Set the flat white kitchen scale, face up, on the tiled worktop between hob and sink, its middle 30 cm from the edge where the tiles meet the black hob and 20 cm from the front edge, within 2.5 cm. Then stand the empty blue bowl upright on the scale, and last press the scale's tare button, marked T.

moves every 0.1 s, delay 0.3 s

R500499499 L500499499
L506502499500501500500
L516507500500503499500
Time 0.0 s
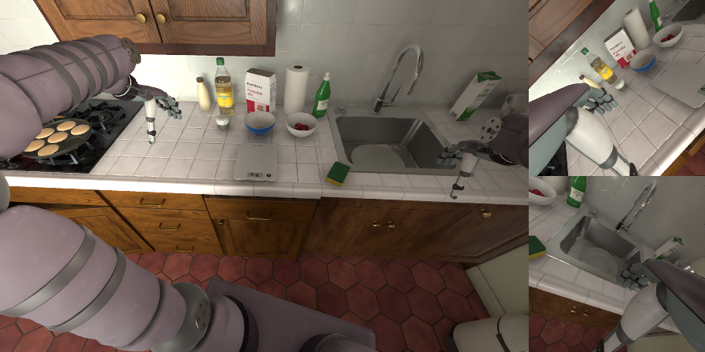C549 R635613353500600500528500596114t515476637i521609641m504609641r487610636l472611618e589534248 L427598389500600500472500404114t515524637i521391641m504391641r487390636l472389618e435533276

L532515501500505499500
L546522502500508498500
L557528502500509498500
L561530503500510498500
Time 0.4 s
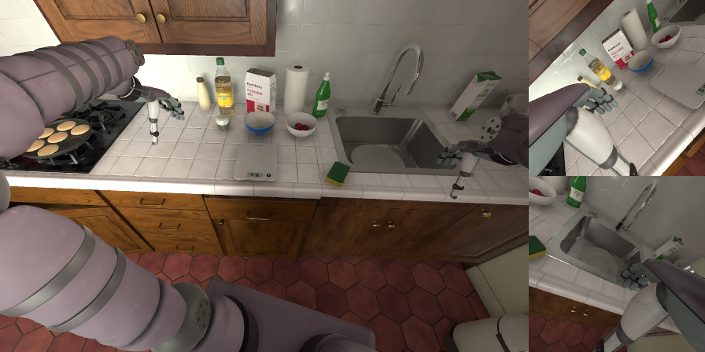C549 R635613353500600500528500596114t515476637i521609641m504609641r487610636l472611618e589534248 L432600390501600500469500405114t515524637i521391641m504391641r487390636l472389618e436533276

L562530503499510498500
L562530503499511498500
L562530503499510497500
L563530503500510497500
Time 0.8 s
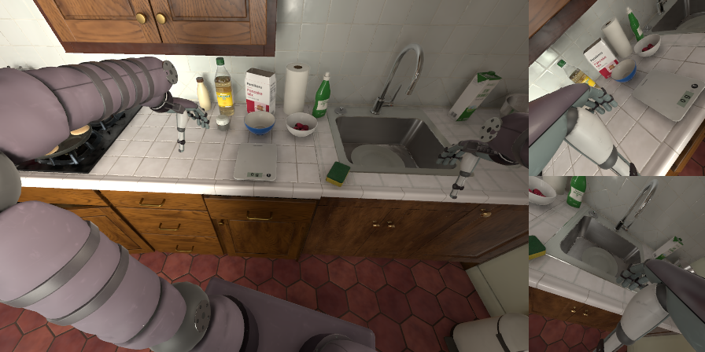C549 R635613353500600500528500596114t515476637i521609641m504609641r487610636l472611618e589534248 L452610391503600499458500409114t515524637i521391641m504391640r487390636l472389618e436534280

L562530503500510497500
L563530503500511497500
L562531503500510497500
L562530503500510497500
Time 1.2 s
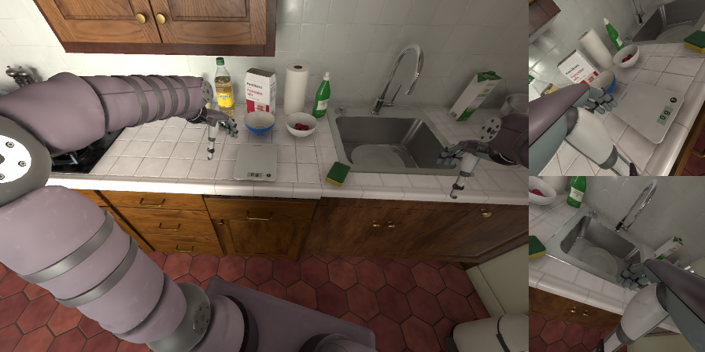C549 R635613353500600500528500596114t515476637i521609641m504609641r487610636l472611618e589534248 L474621393505600497447501415114t515524637i521391641m504391640r487390636l472389618e438535289

L561531503500510498500
L560531503500510498500
L554535503500509498500
L544541502500507498500
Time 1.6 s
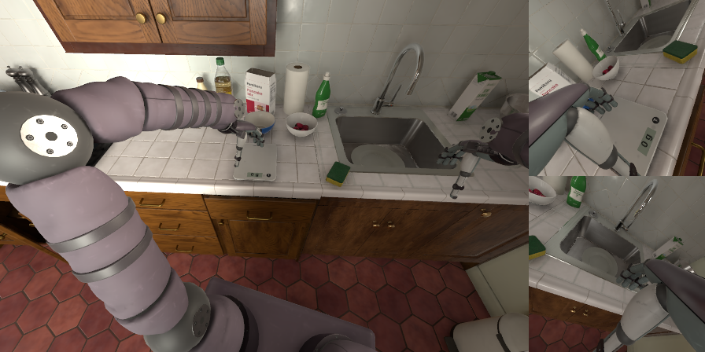C549 R628612348500600500528500596114t515476637i521609641m504609641r487610636l472611618e582532243 L489630389508600496437502422114t515524637i521391641m504391640r487390636l472389618e436535296

L529542501500505498500
L515537500
L505525499
hold
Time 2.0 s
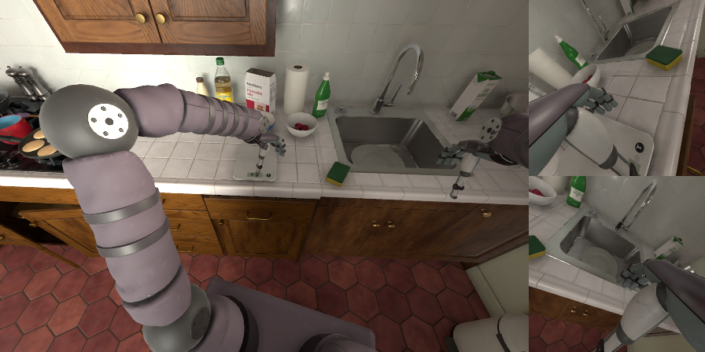C549 R628612348500600500528500596114t515476637i521609641m504609641r487610636l472611618e582532243 L505644391509599494430502428114t515524637i521391641m504391640r487390636l472389618e443540309

hold
hold
L499499500
hold
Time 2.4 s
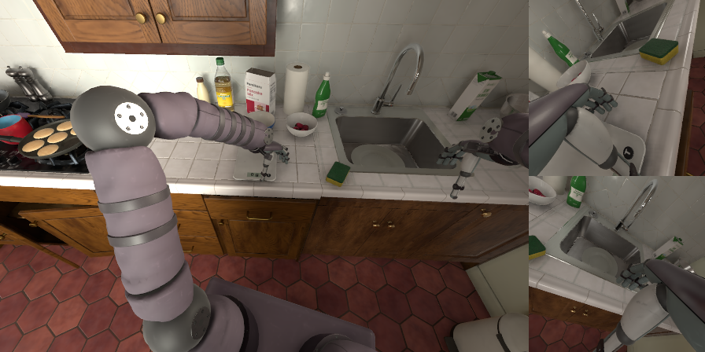C549 R628612348500600500528500596114t515476637i521609641m504609641r487610636l472611618e582532243 L507650390510599495430503429114t515524637i521391641m504391640r487390636l472389618e444542312

hold
hold
L499498499
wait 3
L499501499
L500507498
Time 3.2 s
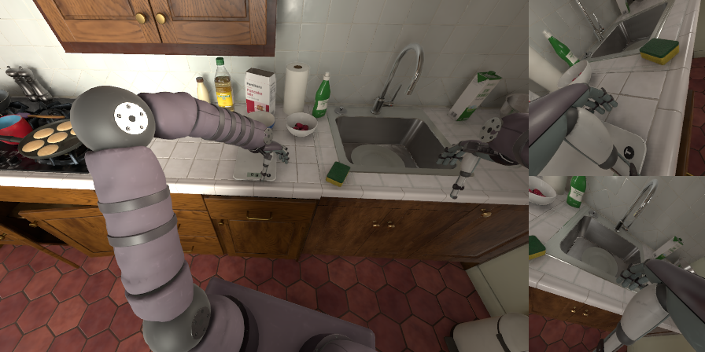C549 R628612348500600500528500596114t515476637i521609641m504609641r487610636l472611618e582532243 L507650391510599495430503429114t515524637i521391641m504391640r487390636l472389618e444542312

L500514498
L499515499
L496512501
L492506504501501500500
L487503506
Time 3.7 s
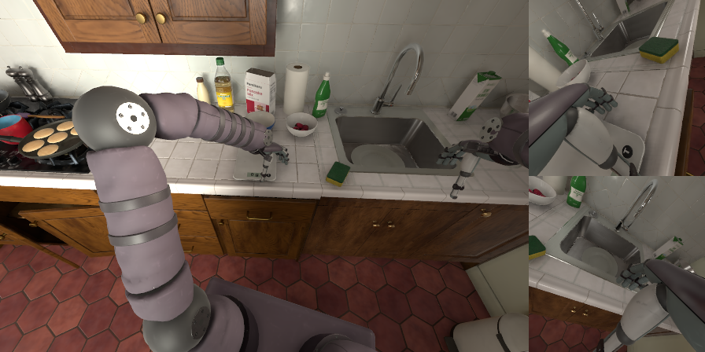C549 R628612348500600500528500596114t515476637i521609641m504609641r487610636l472611618e582532243 L507653390510599495430503429114t515525637i521391641m504391640r487390636l472389618e445544314

L477500508
L465500509t494498501
L451500511t491497501
L441500512t492498500
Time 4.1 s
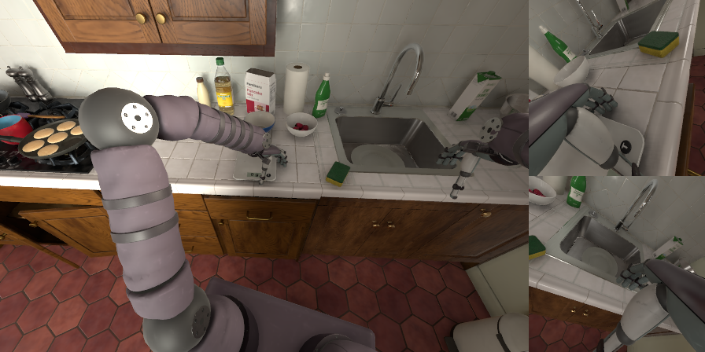C549 R628612348500600500528500596114t515476637i521609641m504609641r487610636l472611618e582532244 L504655392509599495429503429114t521526637i521391641m504390640r487390636l472389618e442545315

L436500512t493498500r498504501
L435499512r498506501
L435499512r497507501
L435499512r497508502
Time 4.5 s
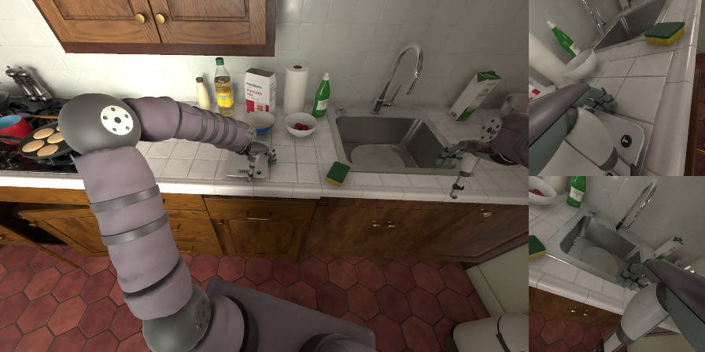C549 R628612348500600500528500596114t515476637i521609641m504609641r487610636l472611618e582532244 L489655395509599495429503430114t515525637i521391641m504390640r489385635l472389618e431548314

L435499512r497508502
L434499512r498509502
L434500512r498509502
L435500512t500498501
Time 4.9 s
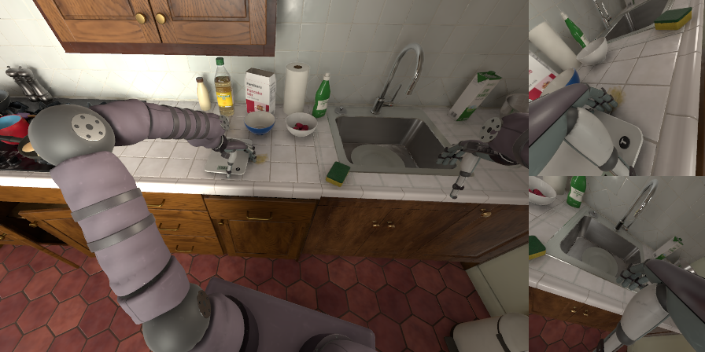C549 R628612348500600500528500596114t515476637i521609641m504609641r487610636l472611618e582532243 L468655399510599495428504430114t512524637i521391641m504390640r488387635l472389618e420551312

L435500512r497509502
L434499512t501497501
L433499512t501497501r497510502
L434500512t501496501
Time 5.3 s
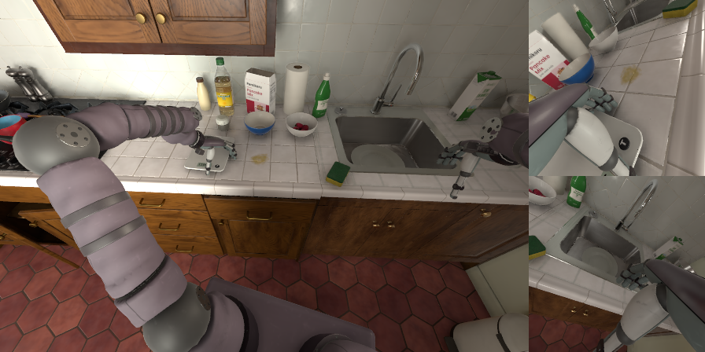C549 R628612348500600500528500596114t515476637i521609641m504609641r487610636l472611618e582532243 L447655403510599495428504431114t513524637i521391641m504390640r489388636l472389618e413556312

L438500511
L444500509
L454499507t498498501r498510501
L466499505t498498501
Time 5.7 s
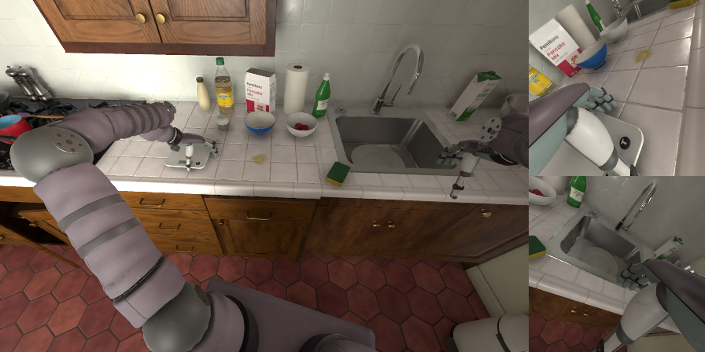C549 R628612348500600500528500596114t515476637i521609641m504609641r487610636l472611618e582532243 L426655407510599495428504431114t516522638i521391641m504390640r487389636l472389618e407562313

L480499503t498496501r498509501
hold
hold
L497500499t497496501r499508501
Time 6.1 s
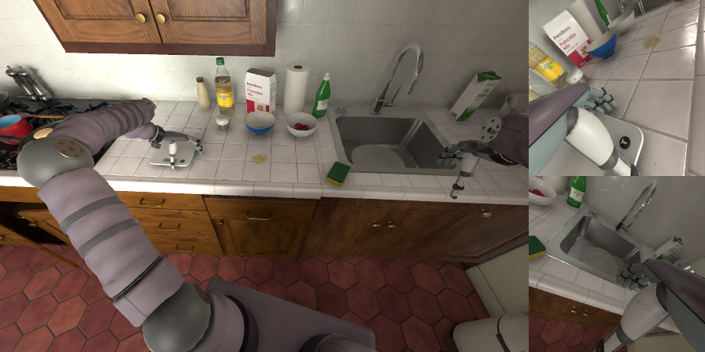C549 R635613353500600500528500596114t515476637i521609641m504609641r487610636l472611618e589534248 L419657414510599495428504430114t517523638i521391641m504390640r487390636l472389618e411569319

Lt497495501
hold
Lr501507501
L499499499500499500500t497498501
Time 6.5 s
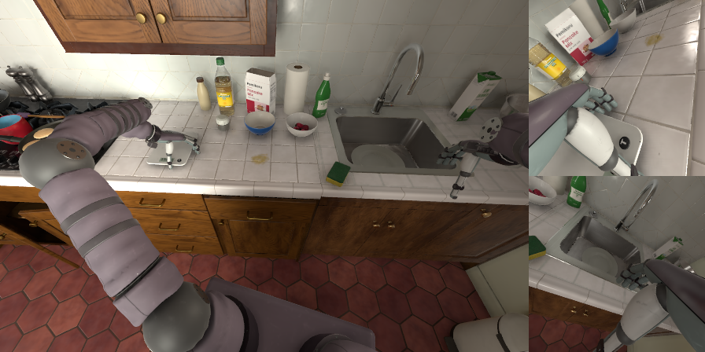C549 R635613353500600500528500596114t515476637i521609641m504609641r487610636l472611618e589534248 L418657415510599495429504430114t516521638i521391641m504390640r486391636l472389618e411569319

Lt497499500
Lt497499500r501505501
Lt498499499
Lt498499500r501503501
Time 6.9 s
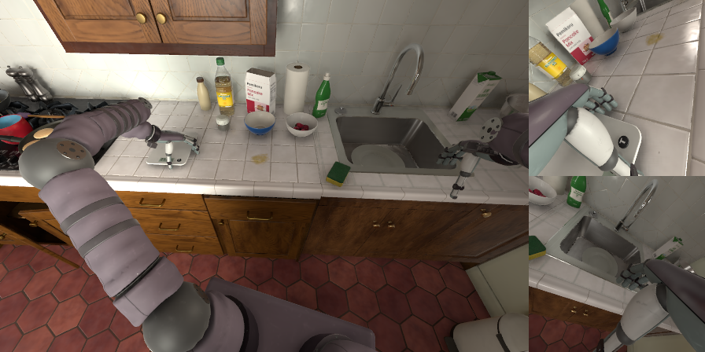C549 R635613353500600500528500596114t515476637i521609641m504609641r487610636l472611618e589534248 L418657415510599495429503430114t515520639i521391641m504390640r487392636l472389618e411569319

Lr500502501
Lt498499500r500501500
L501499499t499499500r500499500
hold
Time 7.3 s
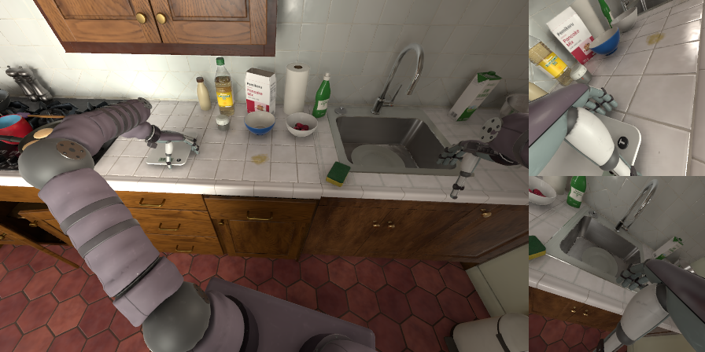C549 R635613353500600500528500596114t515476637i521609641m504609641r487610636l472611618e589534248 L417657415510599495429504429114t514521638i521391641m504390640r488394637l472389618e411569319

Lr500498500
Lr500497499
hold
hold
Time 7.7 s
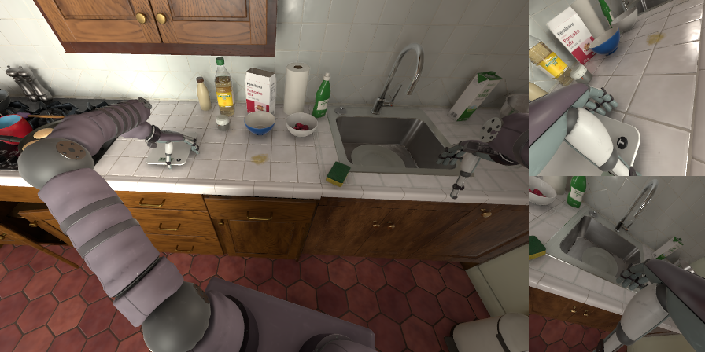C549 R635613353500600500528500596114t515476637i521609641m504609641r487610636l472611618e589534248 L417657415510599495429504429114t514520638i521391641m504390640r488393637l472389618e411569319

hold
hold
hold
Lt500499500
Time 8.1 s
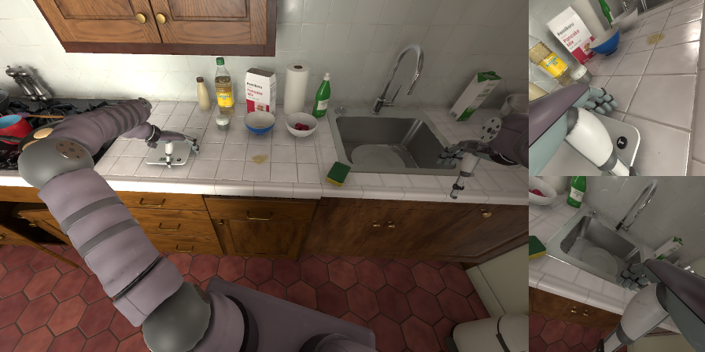C549 R635613353500600500528500596114t515476637i521609641m504609641r487610636l472611618e589534248 L418657415510599495429503429114t514520638i521391641m504390640r488390636l472389618e411569319

hold
hold
hold
Lt501500500
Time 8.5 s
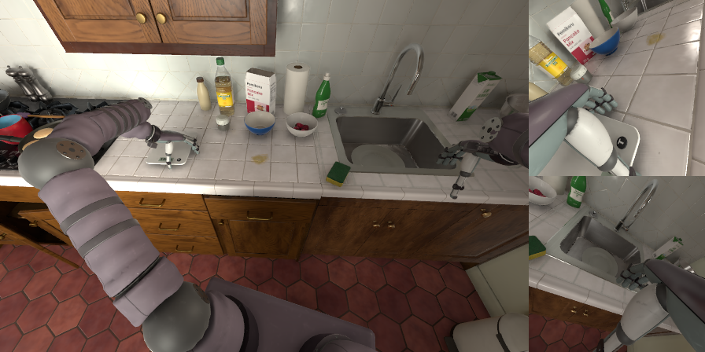C549 R635613353500600500528500596114t515476637i521609641m504609641r487610636l472611618e589534248 L418657415510599495429503429114t514520638i521391641m504390640r488390636l472389618e411569319

hold
Lt501502501
Lt501503500
L503492496t501503500
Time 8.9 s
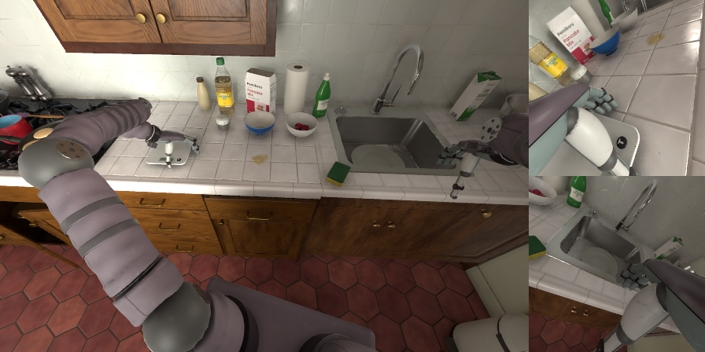C549 R635613353500600500528500596114t515476637i521609641m504609641r487610636l472611618e589534248 L418657415510599495429503429114t514520638i521391641m504390640r488390636l472389618e411569319

L505484493t501496501i500505500m500505500r500505500l500504502
L511473496502499499500t500484502i500512500m500512500r500512500l501510503
L516466501505499498500i500512500m500512500r500512500
L529466511510497495500t500489500i500512500m500512500r500512500l500512500
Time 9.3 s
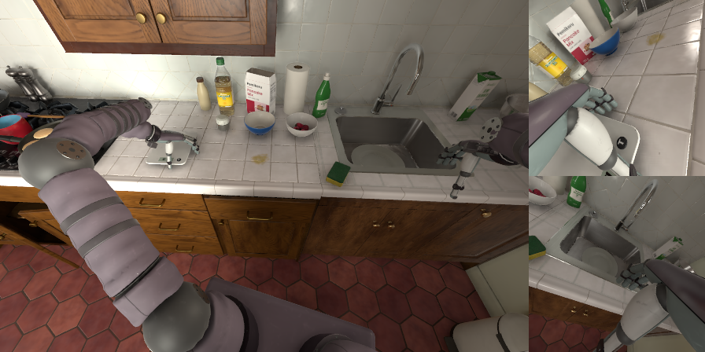C549 R635613353500600500528500596114t515476637i521609641m504609641r487610636l472611618e589534248 L418656414510599495429503429114t515523638i521391641m504391640r488390636l472389618e411567318

L540470518516496492500t500492499i500512500m500512500r500512500l500510499
L548475523519495490500t500491500i500512500m500512500r500512500l500510499e498492489
L551477525520495490500t500488500i500512500m500512500r500512500l500511500e495497491
L553479526521495490500t500489500i500512500m500512500r500512500l500512500
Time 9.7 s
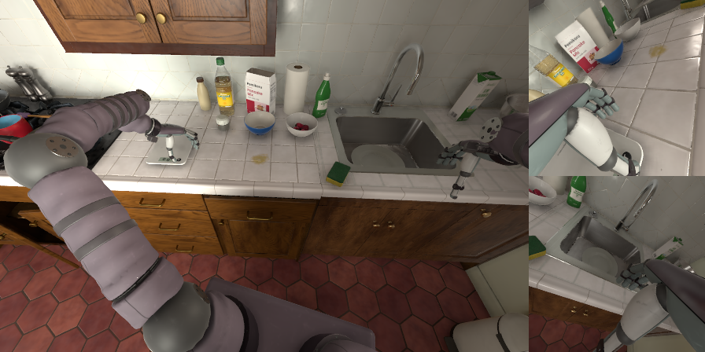C549 R635613353500600500528500596114t515476637i521609641m504609641r487610636l472611618e589534248 L425645416513599503431511428083t515505640i521407641m504407640r488407636l473405621e413561314

L555483527521494490500t500492500i500512500m500512500r500512500l500512500
L557488527521494490500t500495500i500506500m500511500r500506500l500511500
L559491527521494489500t500496500i500505500m500505500r500505500l500505500
L560495527521495490500t500496500i500504500m500503500r500504500l500503500
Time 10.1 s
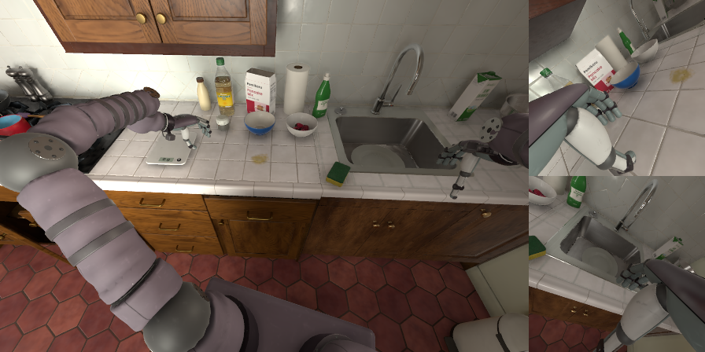C549 R635613353500600500528500596114t515476637i521609641m504609641r487610636l472611618e589534248 L443638427523593527438536430053t515491640i521424641m504423641r488423636l473420621e411561312

L560498527520495490500t500500499i500505499m500502499r500503500
L560501527519495490500t500502500i500501500m500501500
L558503526518495490500t500496500i500503500m500501500
L548503521516496492500t501485498i500507498m500503499
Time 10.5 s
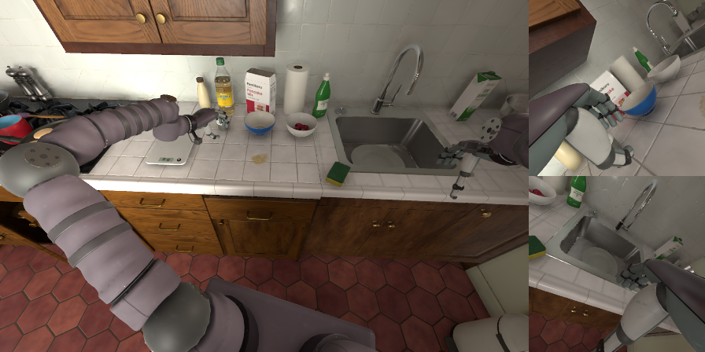C549 R635613353500600500528500596114t515476637i521609641m504609641r487610636l472611618e589534248 L464635438531581550448559438040t515486640i521431641m504431640r488430636l473427621e404574317

L536502516512497494500t500498500i500499500m500499500
L521500509508498497500
Lm500498501
hold
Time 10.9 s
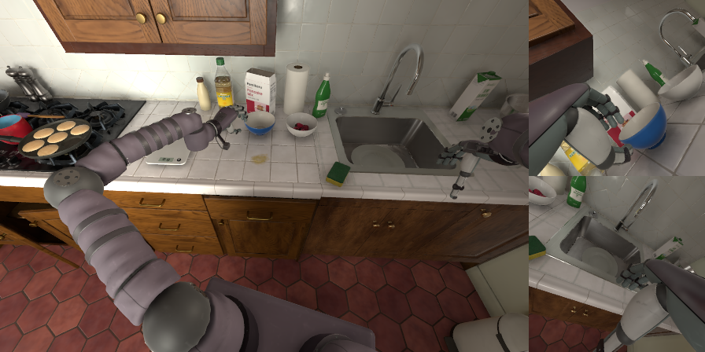C549 R635613353500600500528500596114t515476637i521609641m504609641r487610636l472611618e589534248 L482635448535566567458575448027t516477639i521437639m504434640r488431636l473428621e400601326

Lt500501500
hold
hold
hold
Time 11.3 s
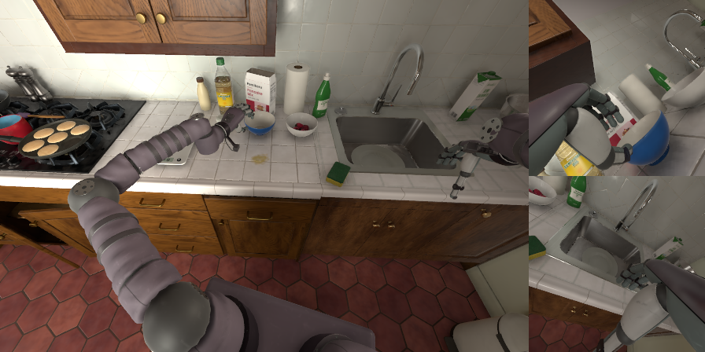C549 R635613352500600500528500596114t515476637i521609641m504609641r487610636l472611618e589534248 L486635450536562570460578452038t515484640i521432640m504431641r488431636l473428621e400606327

L501499498
L502499498
hold
L502499498
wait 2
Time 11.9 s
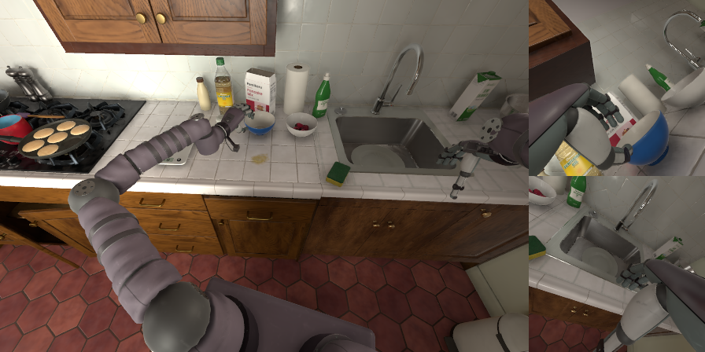C549 R635613353500600500528500596114t515476637i521609641m504609641r487610636l472611618e589534248 L486635450536562570460578452038t515484640i521432640m504431641r488431636l473428621e400607327

hold
L502508501500501499500
L505516504t500495500i500505500m500505500r500505500l500505500
L507525506
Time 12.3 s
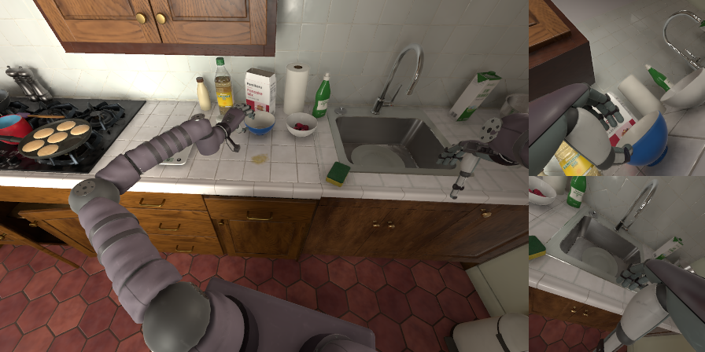C549 R635613353500600500528500596114t515476637i521609641m504609641r487610636l472611618e589534248 L487635449536562570460578452038t515484640i521432640m504431641r488431636l473428621e400607327

L507527507501501500500t500495500i500505500m500505500r500505500l500505500
L506525507t500496500i500504500m500504500r500504500l500504500
L505521506t500496499i500502499m500502499
L503513504t500498500i500502500m500502500l500502500
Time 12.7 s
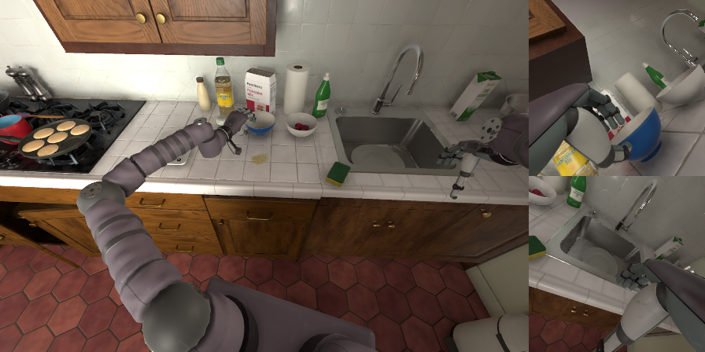C549 R635613353500600500528500596114t515476637i521609641m504609641r487610636l472611618e589534248 L489642451537561570460578452028t515479640i521437640m504436641r488436636l473433621e401614330

L501506501t500494499i500503499m500502499
Lt500494499i500504499
Lt500498500i500503500m500504500r500505500l500505500
Lt500499501i500502501
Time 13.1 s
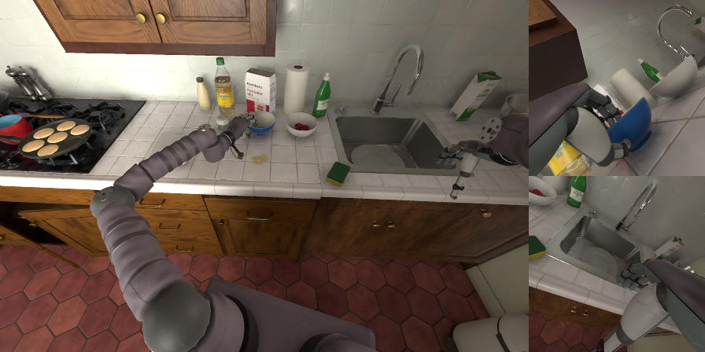C549 R635613352500600500528500596114t515476637i521609641m504609641r487610636l472611618e589534248 L490648453537561570460579453020t515475639i521440640m504440640r488439636l473436621e403620331

Lt500499501i500502501m500504501r500505500l500505500
Lt500497500i500504500m500504500r500505500l500505500
Lt500496500i500504500m500505500r500500499l500505500
Lt500496500i500504500m500505500r500499499l500505500
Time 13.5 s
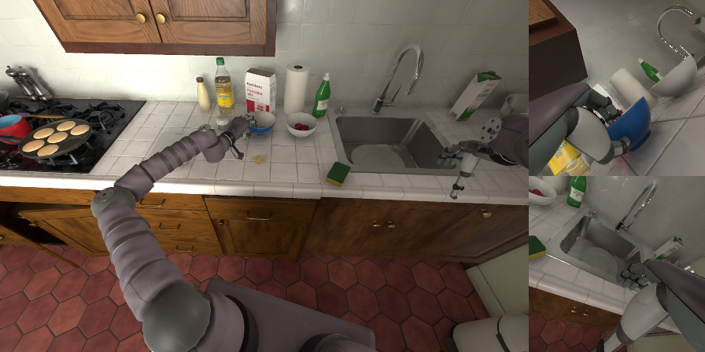C549 R635613352500600500528500596114t515476637i521609641m504609641r487610636l472611618e589534248 L490648453537561570460579453013t515472639i521444640m504444640r488443636l473441621e403620331

Lt500501500i500504500m500505500l499500500
Li500505500m500505500l500500499
Lt500495499i500501499m500501499l500502499
Lt501485496i499504497m500502498r500501500l500501500
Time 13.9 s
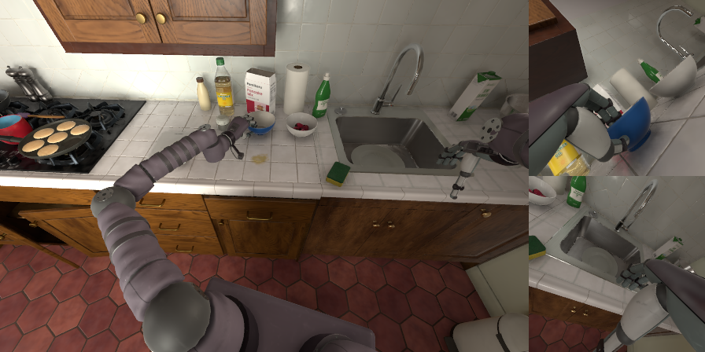C549 R635613352500600500528500596114t515476637i521609641m504609641r487610636l472611618e589534248 L490648453537561570460579453006t515470640i521448641m504450641r487443636l472445621e403620331

Lt502477493i499508496m500504497r500502499
Lt502477492i499511495m500506497r500503499l500502499
Ll501503499
Li499512495m500507497r501503499
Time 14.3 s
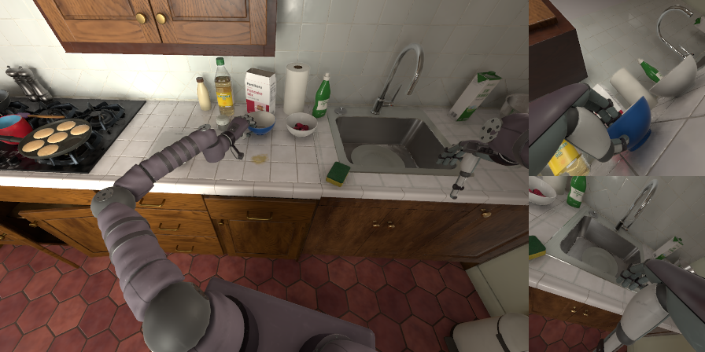C549 R635613353500600500528500596114t515476637i521609641m504609641r487610636l472611618e589534248 L490648453537561570460578453003t515467639i521449640m504450640r487443636l472444621e403620331

hold
hold
hold
hold
hold
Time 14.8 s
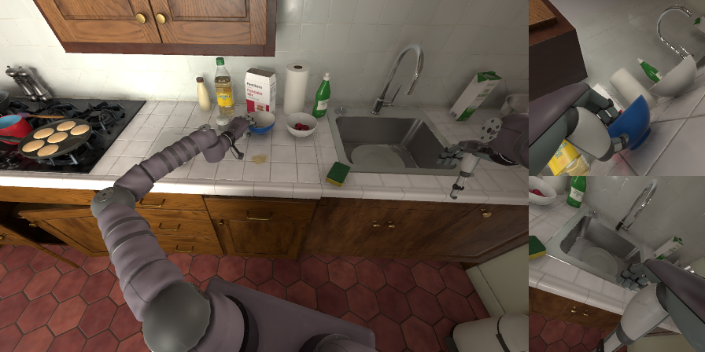C549 R635613352500600500528500596114t515476637i521609641m504609641r487610636l472611618e589534248 L490648453537561570460578453002t516467639i521450640m503451640r488444635l473445621e403620331

hold
L499490495
L499480491
L497465484
L494456478
L484455475
L472463476501500499500
L455476479
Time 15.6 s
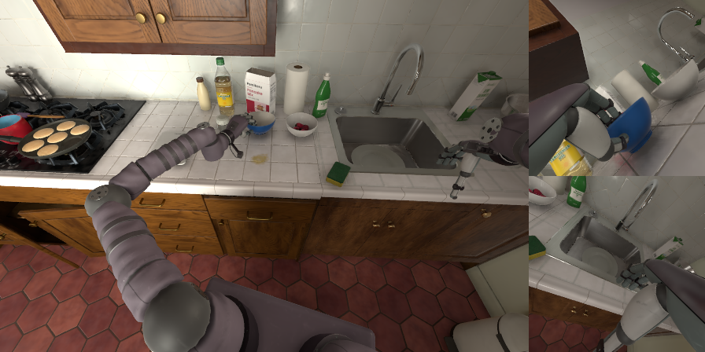C549 R635613352500600500528500596114t515476637i521609641m504609641r487610636l472611618e589534247 L489641450537561570460578453002t516467639i522449640m503451641r488444636l473447620e400611328

L443488482
L435495483501500499500
L433499484t500480493m501507496r500503499
L432499484502500499500
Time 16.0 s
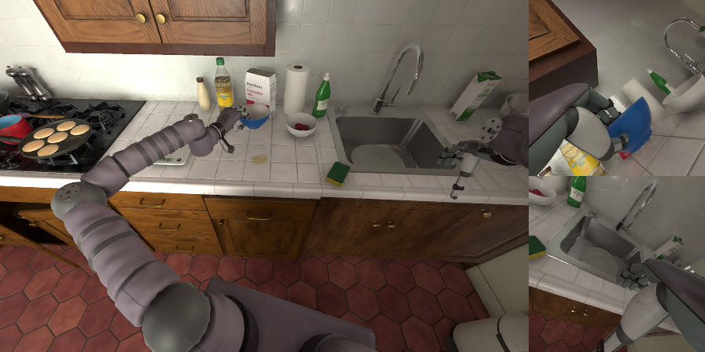C549 R635613352500600500528500596114t515476637i521609641m504609641r487610636l472611618e589534248 L478630442537561570460579453002t516467639i522449640m503450641r488443636l473447620e393602317

L432500485502500499500e482504465
L432499484
L432499484
L433499484501500499500
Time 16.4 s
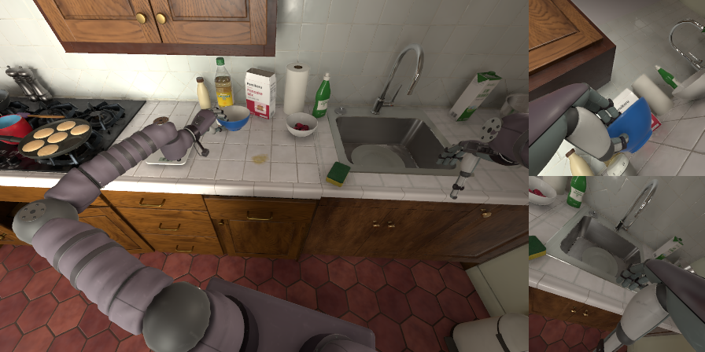C549 R635613352500600500528500596114t515476637i521609641m504609641r487610636l472611618e589534248 L455630437537560571461579453002t516467639i522449640m504451641r488444636l473447620e385602304

L433499484502500498500
L433499484
L432499484
L433500484
